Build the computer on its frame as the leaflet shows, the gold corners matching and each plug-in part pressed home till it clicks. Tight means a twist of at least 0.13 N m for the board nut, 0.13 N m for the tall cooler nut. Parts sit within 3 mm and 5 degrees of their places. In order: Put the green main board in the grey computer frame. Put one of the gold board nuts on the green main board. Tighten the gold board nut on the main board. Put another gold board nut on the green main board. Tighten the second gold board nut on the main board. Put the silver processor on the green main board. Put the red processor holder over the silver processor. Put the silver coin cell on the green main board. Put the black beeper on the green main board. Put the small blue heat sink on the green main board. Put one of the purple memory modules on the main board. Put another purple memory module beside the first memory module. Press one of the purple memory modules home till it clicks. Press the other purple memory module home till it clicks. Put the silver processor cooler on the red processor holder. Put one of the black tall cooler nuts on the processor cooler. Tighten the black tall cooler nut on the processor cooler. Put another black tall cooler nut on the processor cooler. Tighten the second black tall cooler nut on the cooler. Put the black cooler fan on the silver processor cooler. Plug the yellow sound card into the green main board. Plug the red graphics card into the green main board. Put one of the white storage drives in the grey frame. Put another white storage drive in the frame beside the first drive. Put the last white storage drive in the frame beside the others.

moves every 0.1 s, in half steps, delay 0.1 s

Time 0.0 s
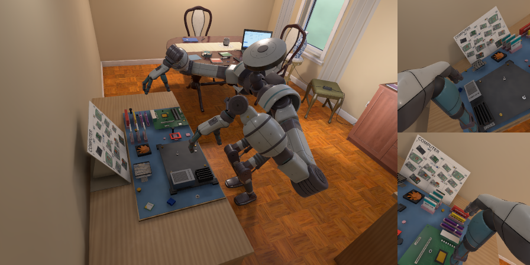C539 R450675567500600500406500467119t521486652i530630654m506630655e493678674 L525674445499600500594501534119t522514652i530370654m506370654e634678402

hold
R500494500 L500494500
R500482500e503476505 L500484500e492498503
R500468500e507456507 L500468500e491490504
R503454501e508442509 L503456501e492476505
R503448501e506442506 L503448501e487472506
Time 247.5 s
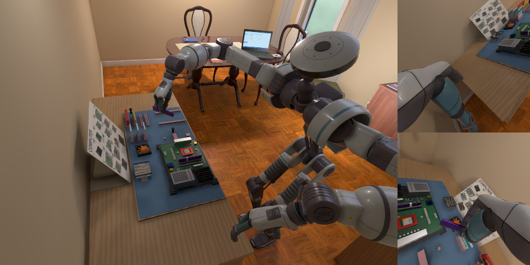C539 R469668507496600502451500413000t522548652i526568654m509556579e549618621 L565677341500600499600500500119t522514652i530370654m506370654e702612318

R582470402505458497500
R583506404503458498500e458482458
R583548404503456498500
R583578404503458498500
R582598402503458498500e442516440
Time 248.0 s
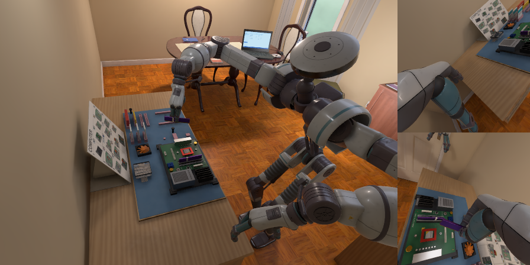C539 R491673482495600505487505401000t522548652i526568654m509556579e538616610 L565676341500600499600500500119t522514652i530370654m506370654e702612318

R581598405504458500500e441514431
R575598413503462501500e444520432
R565598424503468501500e448526431
R547596448502476499500e461534447
R529590467500486500500e473534462
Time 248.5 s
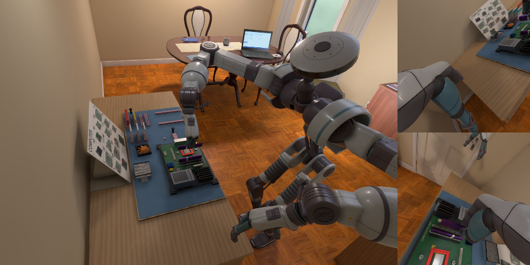C539 R508698462493599508518509402000t522548652i526568654m509556579e525621592 L565676340500600499600500500119t522514652i530370654m506370654e702611318

R514588489499494498500t505521492e485536481
R502566496498498501500
R500548500
R500534500
R500518500
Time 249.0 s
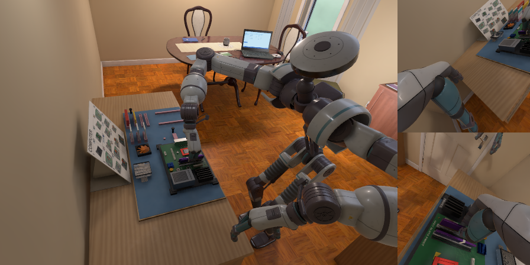C539 R510714460493599507521509403000t522548652i526568654m509556579e522628589 L565676341500600499600500500119t522514652i530370654m506370654e702611318

hold
hold
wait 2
R499502503498504501500
R499502503499506503500
R499504503499506503500
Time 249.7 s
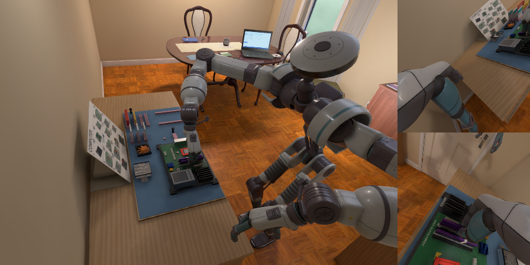C539 R510716460492599507519508402000t522548652i526568654m509556579e523628590 L565677341500600499600500500119t522514652i530370654m506370654e702611318

hold
R500504500
R500504500
R500506500
R499504503
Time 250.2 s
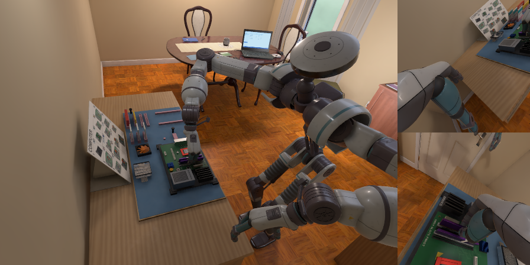C539 R510716460491599507517508402000t522548652i526568654m509556579e523629590 L565677341500600499600500500119t522514652i530370654m506370654e702611318

R502502499
R502502496
R502502496501500497500
R500504500
R501504502502500496500
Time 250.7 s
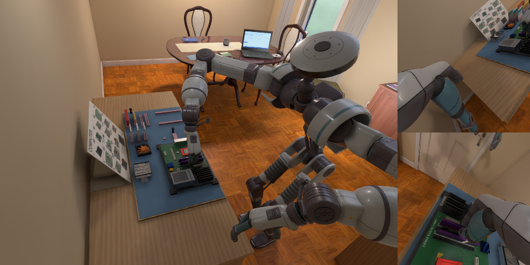C539 R510717460492599507517508402000t522548652i526568654m509556579e522629589 L565677341500600499600500500119t522514652i530370654m506370654e702611318

R502504503502500496500
R498502501
R493502500
R494504499
R500504500t506521492
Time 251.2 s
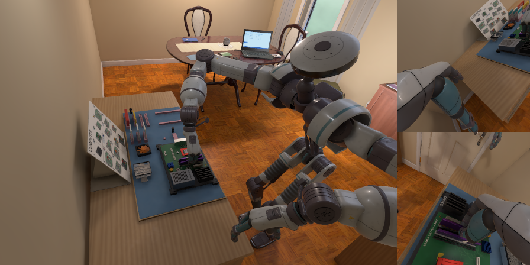C539 R510718460494600508517509402000t522548652i526568654m509556579e522630588 L565677341500600499600500500119t522514652i530370654m506370654e702611318

R503502501
hold
hold
Rt503511496i501489496
R502502499t500501500i500499500
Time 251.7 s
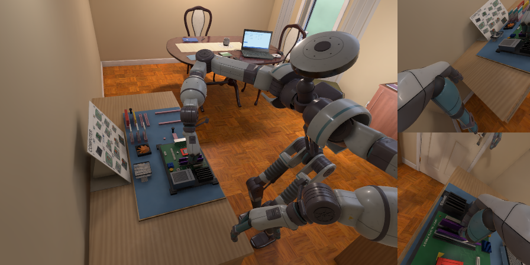C539 R510718460494600508517509402000t522548652i526568654m509556579e522630589 L565677341500600499600500500119t522514652i530370654m506370654e702611318

R502500499t500499500i500501500
R501498497
R501494497t501500500i500501500e499492498
R502492499499500498500i500501500e501492502
R500486504491500497500t501498499i500503500e512504518
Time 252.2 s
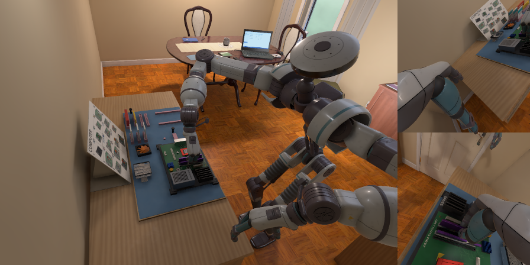C539 R510718460494600508517509402000t522545653i525569655m509556579e522629588 L565676341500600499600500500119t522514652i530370654m506370654e702611318

R498486511481500493500e523514535
R497486514477500491500e530520550
R497486514478500492500i500502500m500499502
R498492508485500495500m500499504
Rt499499501i499501500m500499505
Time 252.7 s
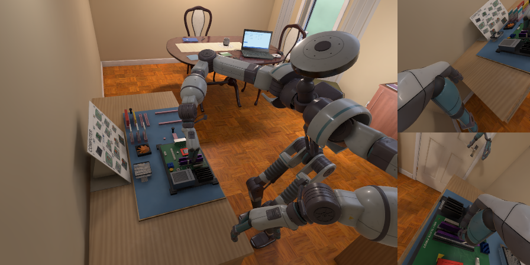C539 R510714462500600493517493402000t523543652i525573655m509555580e528633598 L565676341500600499600500500119t522514652i530370654m506370654e702611318

hold
Ri499501500m500500505
Rm500500503
R501498502t499496500i499504500m500500503
R501490502t500491500i499507500m500500503
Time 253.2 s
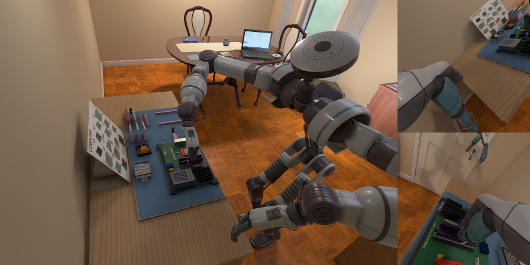C539 R510714462500600491517491402002t522542653i524574655m509555587e528633598 L565677341500600499600500500119t522514652i530370654m506370654e702611318

R500482500500504500500t499486500i498510500
R500480500502512499500t500482500i499511500m500500503
R500482500503524501500i499511500m500500503
R500484500503538501500t500491500i498511500
R502486499503550501500t500493500i499511500m500500502e510494512
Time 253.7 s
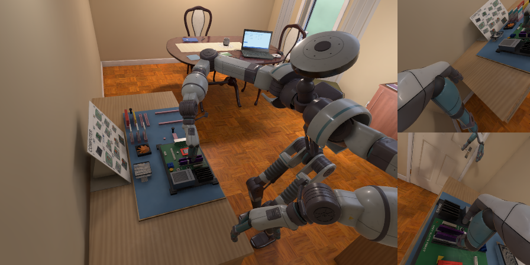C539 R510710462499600492505493400028t521523653i523589655m509554591e529630600 L565677341500600499600500500119t522514652i530370654m506370654e702611318

R502490499503556501500t500491500i499511500e513524516
R502492499503558501500t500490500i500512500e510542512
R500496500502560499500t500489500i500512500
R500498500502562499500t500491500i500509500
R499500498504562500500
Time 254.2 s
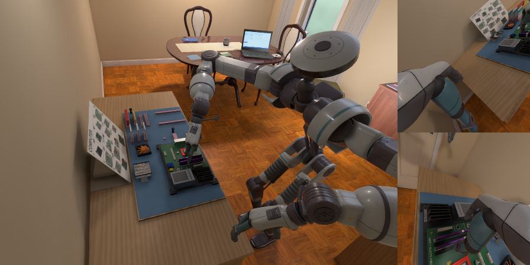C539 R510708462498600496456495410051t521510653i521607655m509554593e531637602 L565677341500600499600500500119t522514652i530370654m506370654e702611318

R499504498504562500500
R500508500503562498500e475520461
R500512500503560498500e471518455
R500514500503554498500e470518450
R502516499503548498500e472522454
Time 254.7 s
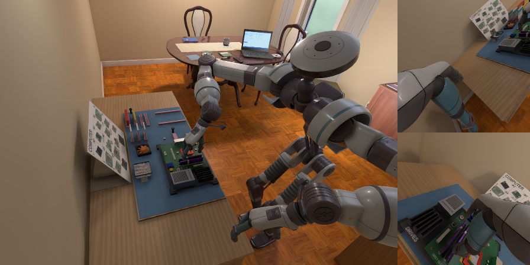C539 R510709462499600498416499446056t521506653i521610655m509554593e525642592 L565677341500600499600500500119t522514652i530370654m506370654e702611318

R503516501503534501500e481518463
R501514502503522501500
R501510502
hold
hold
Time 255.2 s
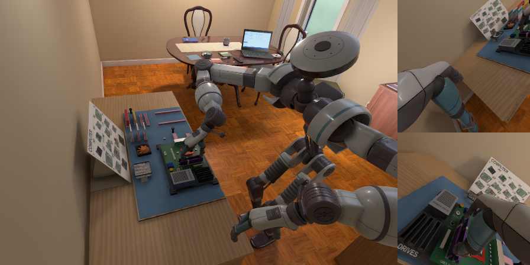C539 R510712462500600499406500466056t521506653i521610655m509554593e522645587 L565677341500600499600500500119t522514652i530370654m506370654e702611318

hold
R502504499
R503508498
R502510499
R500508500
R500510500
